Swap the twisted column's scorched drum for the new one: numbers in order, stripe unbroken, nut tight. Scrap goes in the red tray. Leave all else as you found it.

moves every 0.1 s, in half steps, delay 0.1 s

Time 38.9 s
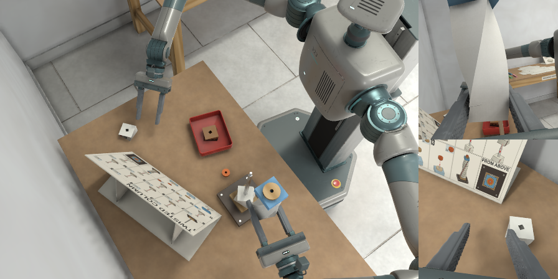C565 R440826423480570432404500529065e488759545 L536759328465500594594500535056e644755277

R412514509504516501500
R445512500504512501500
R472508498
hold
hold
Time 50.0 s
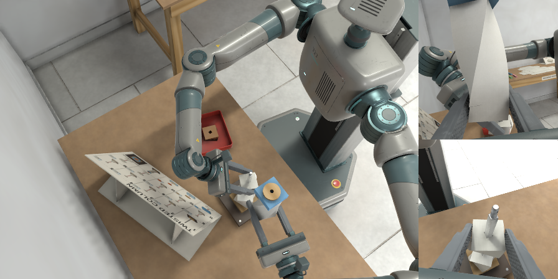C565 R535794350570571504506500400056e494751432 L536759328465500594594500535056e644755277

R502616502
R503602505
R504582503
R501550504
hold
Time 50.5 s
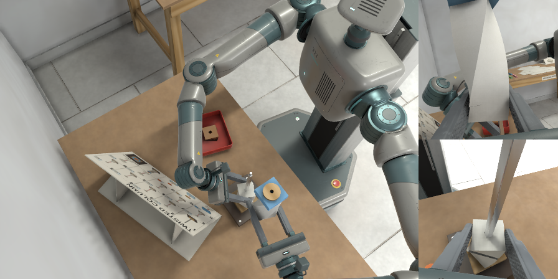C565 R535817350570571504506500400056e495766432 L536759328465500594594500535056e644754277

hold
R502500502
hold
hold
R502498502500500500510
R502498502500500500508
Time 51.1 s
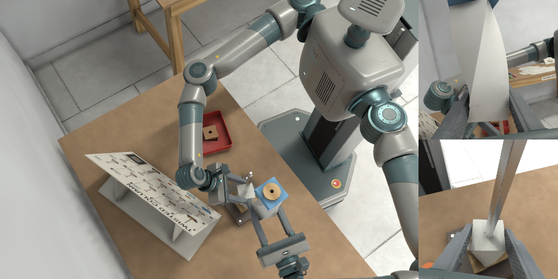C565 R535818350570572504506500400056e495766432 L536759328465500594594500535056e644754277

hold
hold
R493490503 L498498512
R481476503 L496498528
R464458500 L490498549
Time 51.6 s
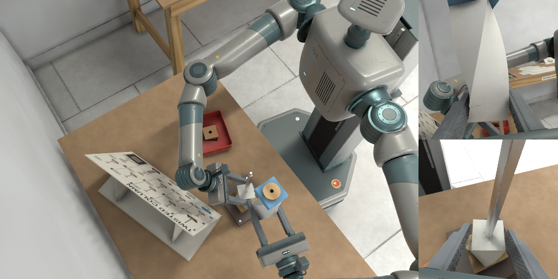C565 R534817350570572505506500400064e495766432 L536759329465500594594500535056e644754277

R445440500500500502500 L485498569
R427440513499502506500 L483498582
R413452539500506512500 L482498590500502500500
R411480567501510518500 L482498588
R422512587501510522500 L483498582
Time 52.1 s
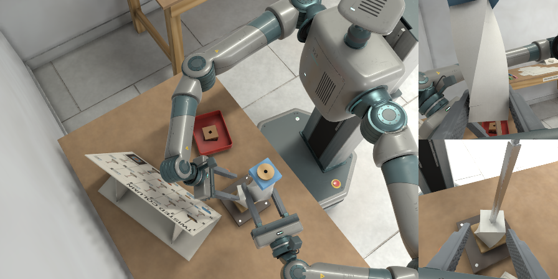C565 R522808352567574503505500400064e494759433 L533759342466500594594500534056e642755277

R439544596501510522500e443496609 L485500571
R457570597500510524500 L488506563
R475584587501510522500 L492514551
R491590573499508520500 L494524538498502500500
R502582553500506516500 L497522522
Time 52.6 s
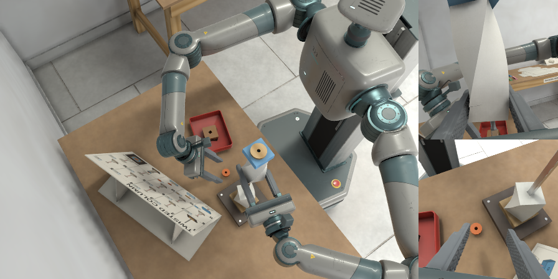C565 R511819370554584499497501400064e483758454 L530761356466500594594499534056e637756276

R509566532498506514500 L498514512
R511546518 L501506506
R509526509
R505510505
hold
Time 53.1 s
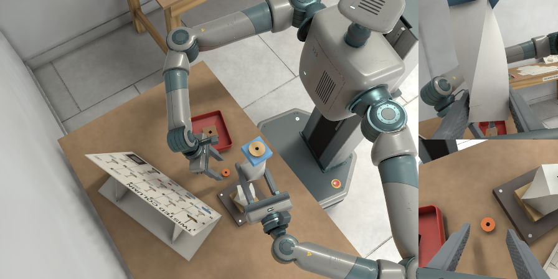C565 R512830375548588497494500400064e480763463 L530764357467501594594500533056e635757276

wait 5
R502498500
hold
hold
hold
hold
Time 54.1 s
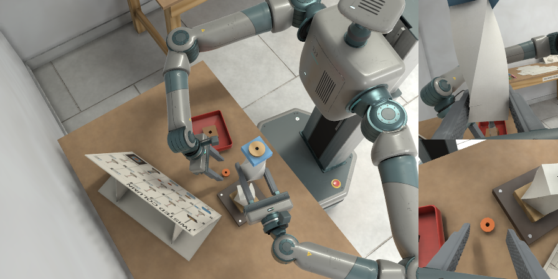C565 R512830375548588497494500400064e480763462 L530764357467501594594500533056e635757276

R508508503500500500497 L502500502502500502500
R514520504 L502504502
R520534503 L500512502
R524540504502500500497 L500520502
R522538503 L499526504
R520530503500500500497 L501528504
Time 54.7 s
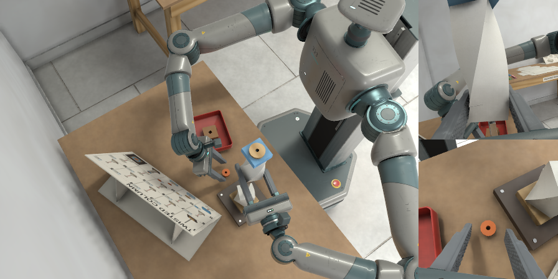C565 R515836375548588497494500400058e481766462 L530766357467499594594500533056e635758276

R512518504 L502530502
R508508503500500502497 L502532502
L502540502
R502500502500500500497 L501546504
L501554504
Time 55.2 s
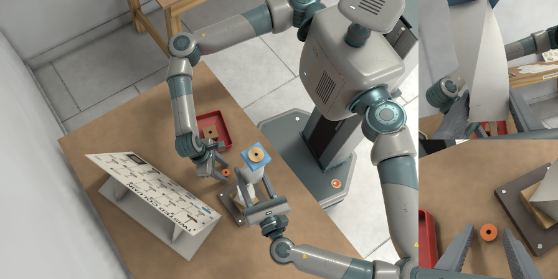C565 R517839375547588498494501400049e481768462 L530773357467499594594500533056e635760277

R500498502500500500497 L501558504
L499560504
L500562502
L499562504e482520501
Re500500498 L501562504
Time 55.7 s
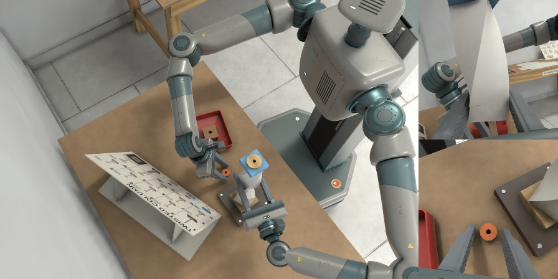C565 R517839375547588498494501400046e481768461 L530786357467499594594500533056e633765277

L501560504
L501560504
L501558504
R502498502 L499552504
L499544504
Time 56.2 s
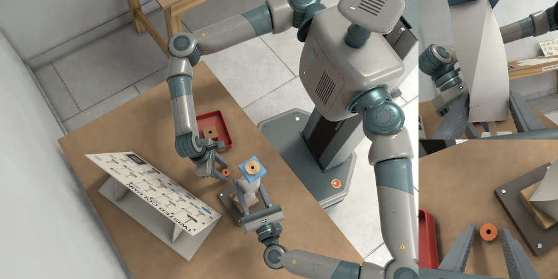C565 R517839375547588498494501400046e481768461 L530797357467499594594500533056e631769277

L499538504
L499532504
L499530504
L501530504
L501530504
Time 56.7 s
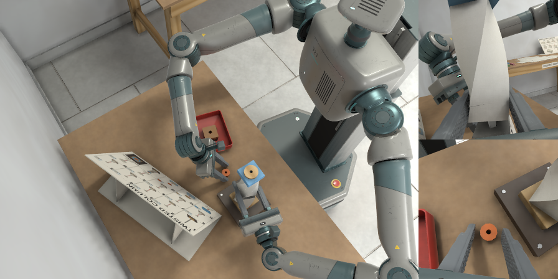C565 R517839375547588498494501400046e481768461 L530805357467499594594500533056e629772278

L501530504
L499526504
L499518504
hold
hold
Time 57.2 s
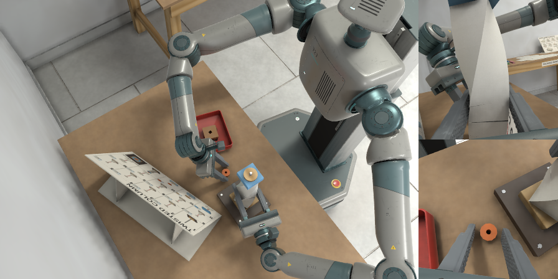C565 R517839375547588498494501400046e481768461 L530811357467499594594500533056e628775279

hold
hold
R502498502500500500476 L499500504500500500534
hold
hold
hold
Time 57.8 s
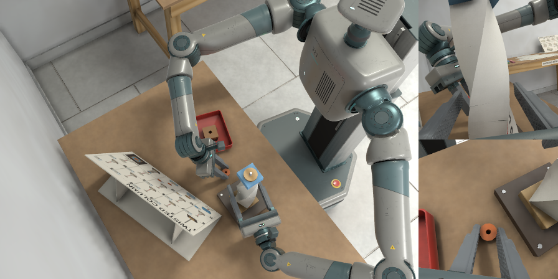C565 R517839375547588498494501400029e481768461 L530811358467500594594500533090e628776279

R502490502498502500492 L503486496
R500476502498504500500 L506470489500502500500
R499456508500512500500 L508444477500506500500e507470493
R498438514500526500500 L511422467500508500500e509458491
R496418524500540500500 L513402457498510500500
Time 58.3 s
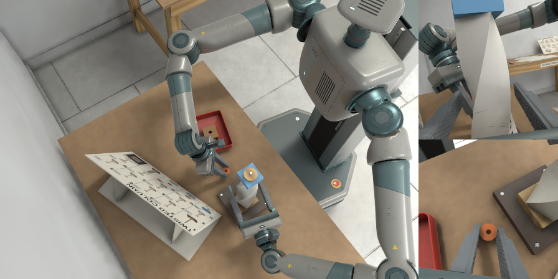C565 R517835376547588496490500401029e480766463 L530806355468499595595500532090e629774278

R497396536500554498500e475436587 L515392454500510500500
R498376538500562498500e476416593 L515386452500510500500
R500364536500566498500 L515386452500510500500
R508358526500566498500 L515388452500510500500
R513350510500566498500 L515392452500510500500
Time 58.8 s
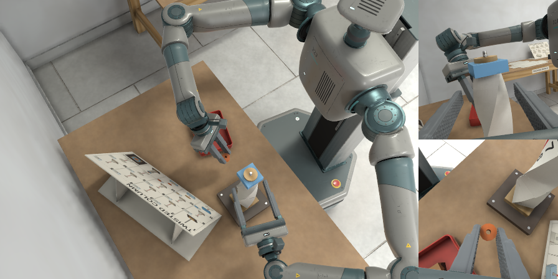C565 R516813382542588478453500412029e476752479 L533785345475500597597500525090e632764277

R522350489500564498500 L515402458500510502500
R527352470500562498500e516384502 L513420468e494474497
R536358451500558498500e524382475 L507444479
R541366433498554498500e533380455 L506468489
R545376418498550500500 L503486496500502500500
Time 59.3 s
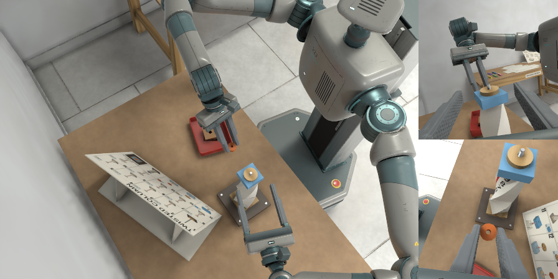C565 R522781375528588462418501443029e479725483 L535768337480500598598500520090e633758276

R547388404498546500500
R548404400498542502500
R545422402498538502500
R537444415498532502500
R528466434498528500500
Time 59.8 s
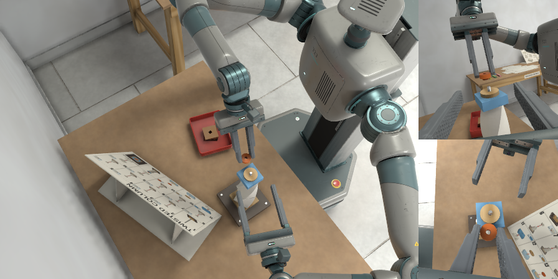C565 R529764357516588456406501467029e487708469 L535768337480500598598500520090e633758276

R519484456498520500500
hold
hold
hold
hold
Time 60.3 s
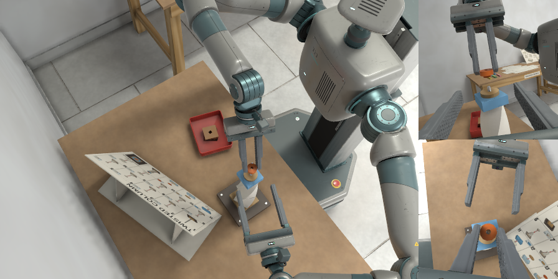C565 R532761350511588454403501478029e493702460 L535768337480500598598500520090e633758276

hold
R502510500
R502522500
R502526500
R502522502
R502514502
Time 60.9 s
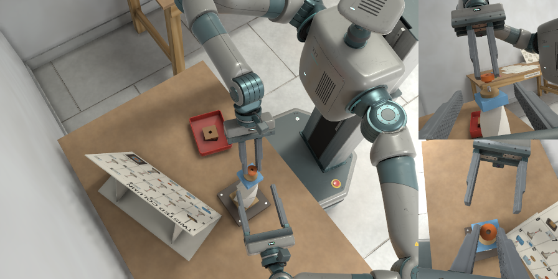C565 R533765349511588454403501478029e493704460 L535768337480500598598500520090e633758276

R501510504
R501510504
R501512504
R502510502
hold
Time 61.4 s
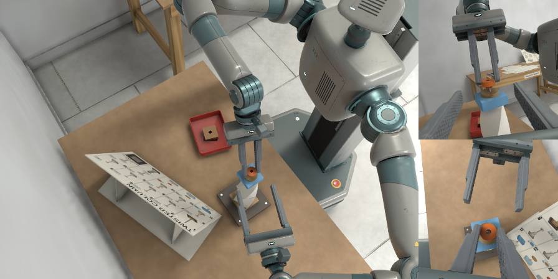C565 R533767350511588454403501478029e492704459 L535768337480500598598500520090e633758276

hold
hold
R502498502500502500521 L501498504500500500460
L501498504500500500460
L501498504500500500460
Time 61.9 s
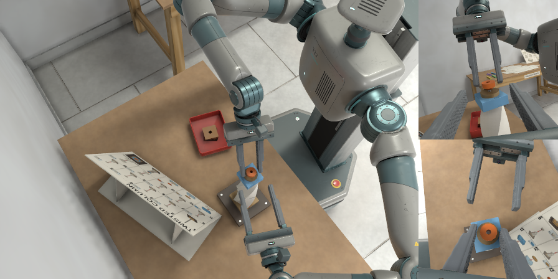C565 R533768350511588454402501478050e492705459 L535768337480500598598500520061e633758276

R501498504
hold
hold
R502494502
R502478502
R501458504 L501496506
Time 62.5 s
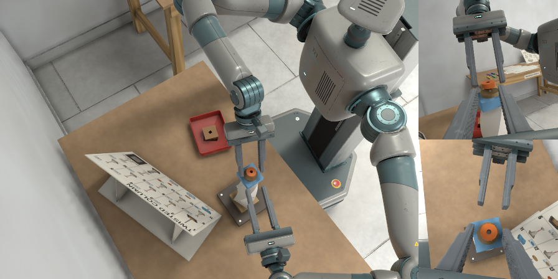C565 R533768350511588454402501478050e492704459 L535768337480500598598500520036e633758276

R498430514e512470514 L498496524
R493414529 L495494548502500500500
R484420562 L489496573
R473438595 L484496589
R469462613 L489498583
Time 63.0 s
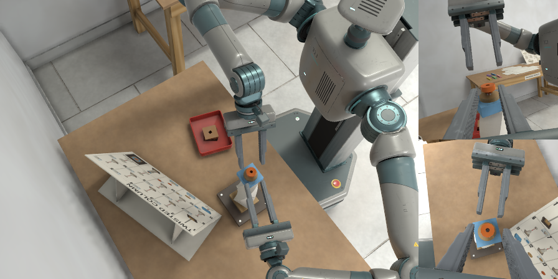C565 R531754355511588454402501479050e493698468 L534767344480499598598500520036e631759276

R469480611 L497498574
R476486589 L499498573e486498500
R484490566 L494498580
R492492541 L489498587
L488498589
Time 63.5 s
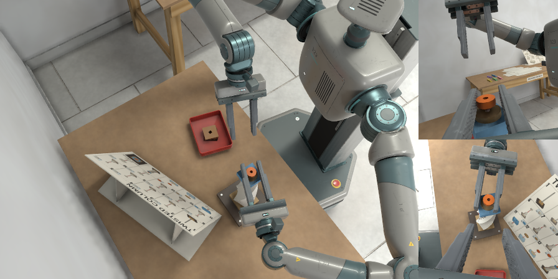C565 R526750372511588453402500479050e490699483 L532767358480499598598500520037e629759276

L482496564
L479496531
L485496492
L494498459
L508500436
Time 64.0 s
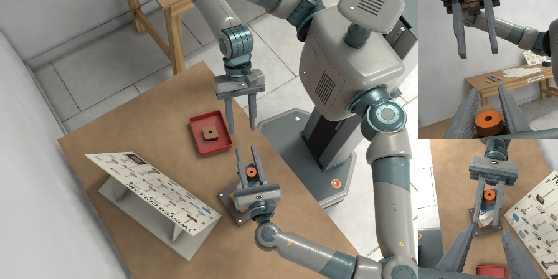C565 R526750375511588454402501478050e489699485 L528767368481499598598500519036e622760277

L514500423
L514500419e527488498
L515498427e520492499
L519498452e520490499
L525498480e524496500
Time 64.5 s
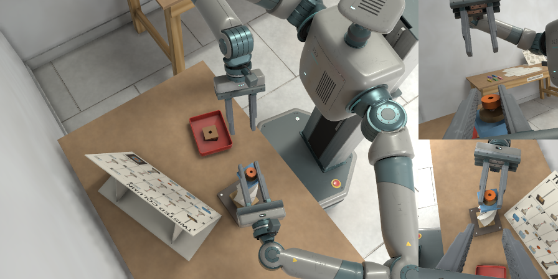C565 R526750375511588454402501478050e489699485 L531767355480499598598500520037e627759276

L520498517
L507496548
L495496570
L491496586
L491496588
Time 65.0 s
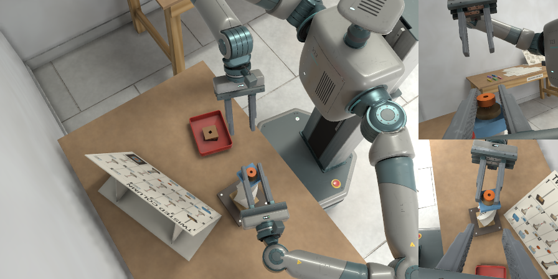C565 R525750374511588454402501478050e489699485 L532767356480499598598500520037e629759276

L490496581
L483496556
L480496527
L483498489e486496500
L494500459
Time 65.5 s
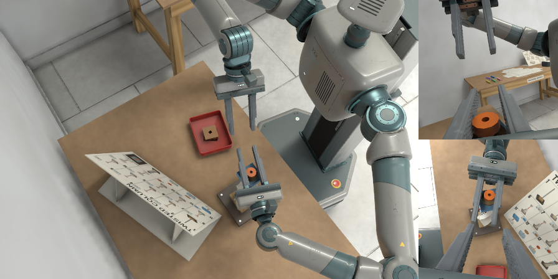C565 R526750375511588454402501478050e489699485 L529767369481499598598500519036e622761277

L508500436
L514498423
L516498420
L515498427
L522498451
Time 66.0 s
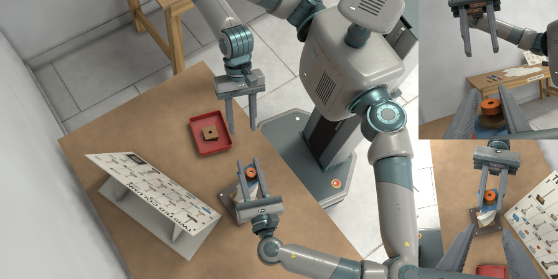C565 R526750375511588454402501478050e489699485 L530767358480499598598500520036e626760276

R499498504 L527498480
L524498518
L511498548e498498500
L497498572e476500500
L493498586e464500500
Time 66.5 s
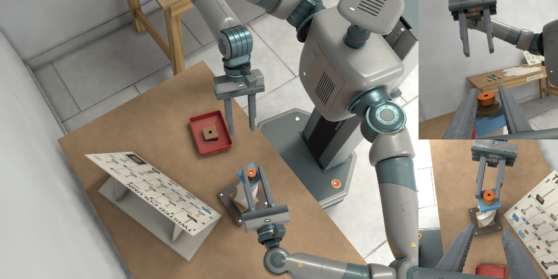C565 R525750375511588454402501478050e489699486 L533767354479499598598500521038e630759276

L492498590
L492496582
L483496556
L476496527
L479496489
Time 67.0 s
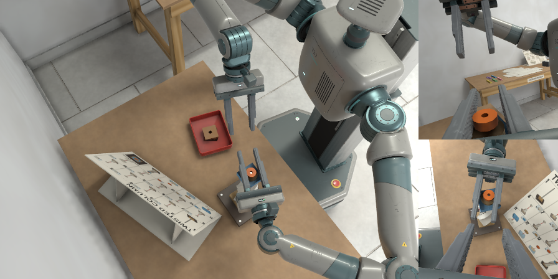C565 R525750375511588454402501478050e489699485 L530767369481499598598500519036e623760277

L490498458
L506500436
L510500421
L512500419
L513500427e518490499
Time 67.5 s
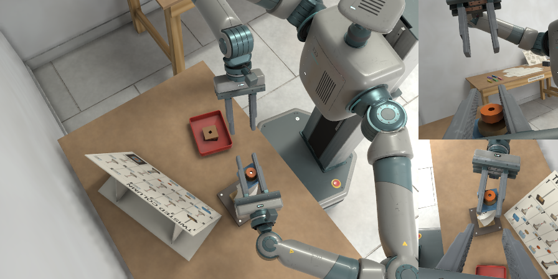C565 R526750375511588454402501478050e489699485 L530767359480499598598500520037e626760276

L522500451
L529498480
L524498516
L511496546
L497496570
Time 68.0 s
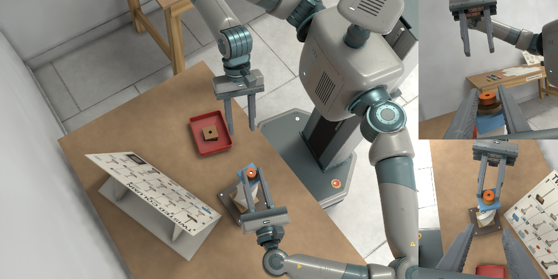C565 R525750375511588454402501478050e489699486 L533767352480499598598500520037e631759276

L493496586
L492496590
L492496582
L483496556
L475496529
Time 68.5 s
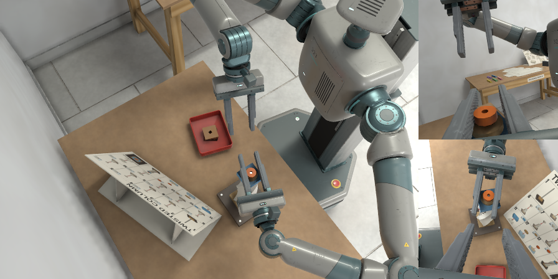C565 R525750375511588454402501478050e489699486 L530767367480499598598500520037e624760277

L479496491e478494501
L490498460
L506500436
L510500419
L513500417
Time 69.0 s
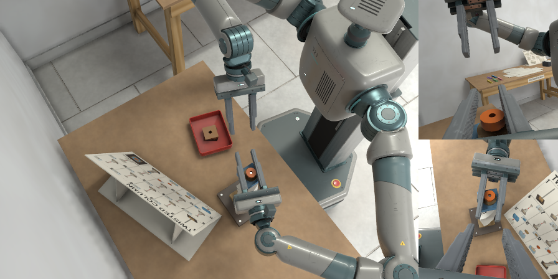C565 R526750375511588454402501478050e489699485 L528767364480499598598500520037e623760277

L514498421
L514498448
L515498478
hold
L509498505498500500500
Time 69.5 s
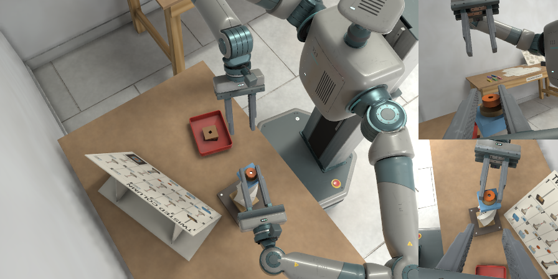C565 R525750375511588454402501478050e489699485 L531767352480499598598500520036e628759276

hold
hold
hold
hold
L502498502500500500464
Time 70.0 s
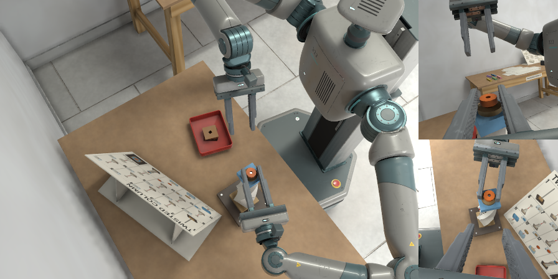C565 R525750375511588454402501478050e489699486 L532767352480500598598500520036e629759276

hold
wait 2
L503498505500504500500
L503498505500512500500
L503498505500522500500
L505498505500530500500
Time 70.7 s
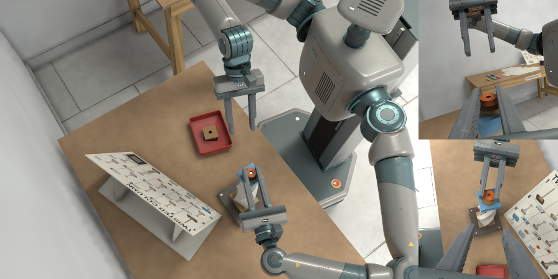C565 R525750375511588454402501478050e489699486 L532767352482500598598500518027e629759276

L505498505500532500500
L505498505500532500500e424500507
L505498505500526500500
hold
hold
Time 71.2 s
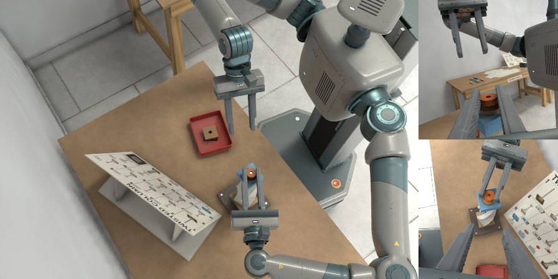C565 R525750375511588454402501478050e489699485 L533767352500499600600500500028e616760277

hold
hold
R502498502500500500540 L503498505498506500540
R502498502500500500540 L503498505498504500540
R502498502500500500540 L501498504500504500540
R501498504500500500514 L500498502500502500536
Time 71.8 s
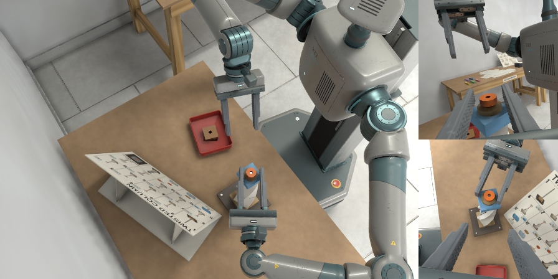C565 R525750375511588454402501478095e489699485 L533767353503500600600500497068e615759277

hold
L502498502
L502496500
R502498502 L502490490
L500482472
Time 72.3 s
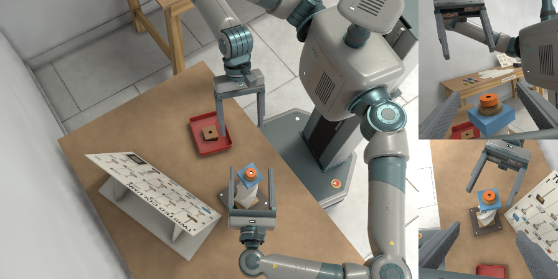C565 R525750375511588454402501478099e489699485 L533767352504500600600499496100e615760277

L499472451
L498464433
L499458425
L499458427
L499464439
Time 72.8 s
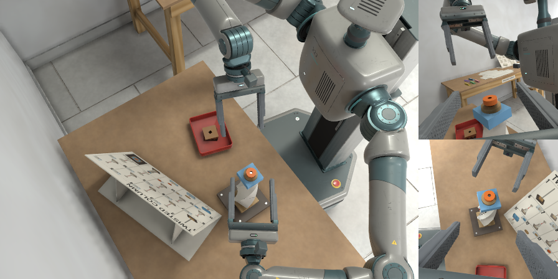C565 R525750375511588454402501478099e489699485 L532761341503500600600499497100e615758277

L499472453
L500482472
hold
hold
hold
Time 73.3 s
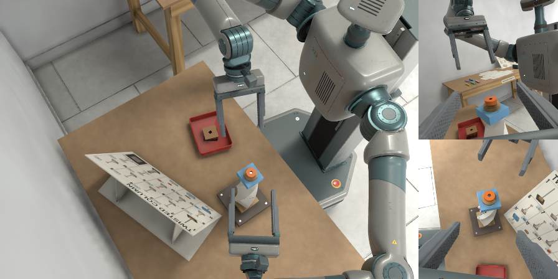C565 R525750375511588454402501478099e489699485 L532757332504500600600499496100e614757277

hold
hold
hold
hold
hold
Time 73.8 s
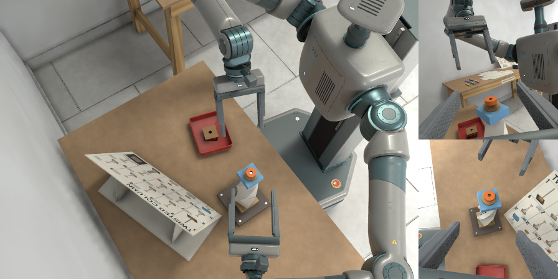C565 R525750375511588454402501478099e489699485 L532757332504500600600500496100e614757277

hold
hold
hold
hold
hold
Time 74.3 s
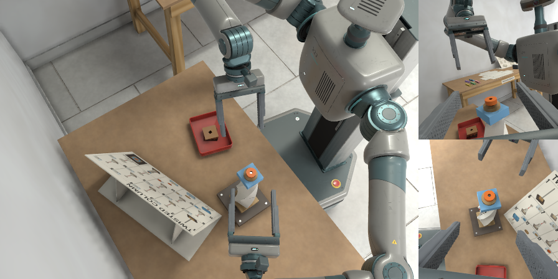C565 R525750375511588454402501478099e489699485 L532757332504500600600500496100e614757277

done
